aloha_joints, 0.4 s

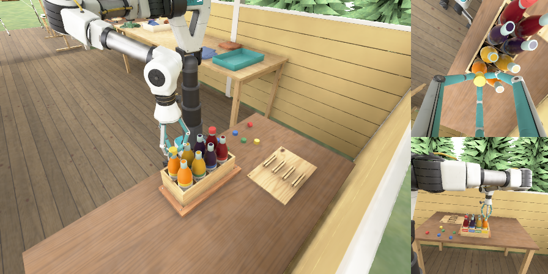R joints 96 67 -113 108 86 -72 34, 528 -399 222, 2 0 -100, 99 13 2, 25, tips 0 -18 198, 16 10 199, -17 10 199. Torso joints 487. Base. Camera 1005 -591 721, -62 44 -66, 57 82 2
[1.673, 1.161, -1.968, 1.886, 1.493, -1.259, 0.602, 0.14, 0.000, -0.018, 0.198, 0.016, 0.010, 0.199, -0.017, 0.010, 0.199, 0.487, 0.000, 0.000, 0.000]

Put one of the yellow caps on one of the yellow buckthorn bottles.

[1.656, 1.156, -1.970, 1.877, 1.485, -1.243, 0.601, 0.06, 0.000, 0.001, 0.192, -0.009, -0.005, 0.188, 0.008, -0.004, 0.188, 0.487, 0.000, 0.000, 0.000]
